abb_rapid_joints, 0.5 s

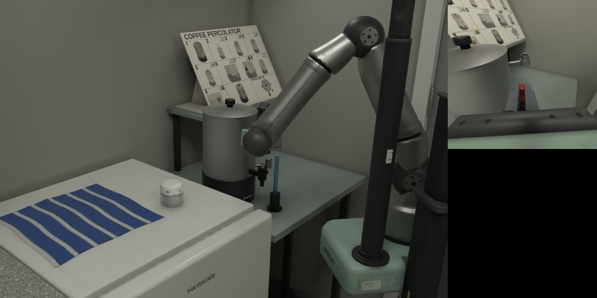R joints -60 20 24 123 -78 92 -37, 311 335 240, 92 -30 -24, -31 -95 2, 9. Torso joints 395. Base. Camera -1017 660 686, 93 -14 -34, -15 -99 1
MoveAbsJ [-59.9,20.0,23.9,123.5,-78.0,91.7,-37.3], vmax, fine, tool0;
g_MoveTo 8.8;
Set_torso [395.3];
Set_base [0.0,0.0,0.0];

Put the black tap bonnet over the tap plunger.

MoveAbsJ [-62.1,23.5,22.8,132.1,-89.8,91.7,-25.7], vmax, fine, tool0;
g_MoveTo 0.0;
